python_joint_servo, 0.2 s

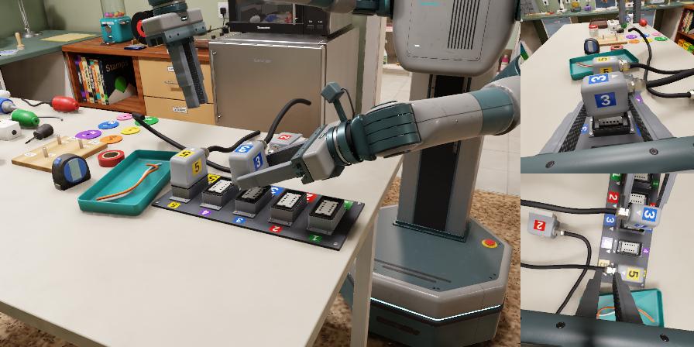R joints 102 38 -95 57 -71 93 -74, 748 -342 181, -2 22 -98, 100 8 0, 20. L joints 71 0 -58 38 -69 60 -66, 799 -179 81, 5 -90 -44, -99 -9 7, 72. Torso joints 566. Camera 1422 221 436, -76 -48 -44, -51 86 -4
right.servo_j([1.781, 0.664, -1.661, 1.003, -1.241, 1.627, -1.295])
right.gripper.move(0.020)
left.servo_j([1.239, -0.004, -1.006, 0.671, -1.209, 1.054, -1.145])
left.gripper.move(0.072)
torso.move(0.566)

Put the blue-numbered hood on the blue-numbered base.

left.servo_j([1.226, -0.008, -1.001, 0.652, -1.205, 1.053, -1.175])
left.gripper.move(0.062)
